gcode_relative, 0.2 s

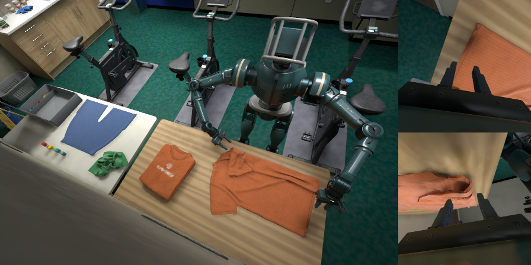R 368 -186 875, 6 75 -66, -100 8 0, 54. L 577 414 949, 30 1 -95, 18 -98 5, 35. Base. Camera 953 26 2079, -43 -32 -85, -41 90 -13

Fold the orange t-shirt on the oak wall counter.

T1 G91 G1 X-2.2 Y24.2 Z-4.2 A-3.0 B0.5 C2.2 S51.0
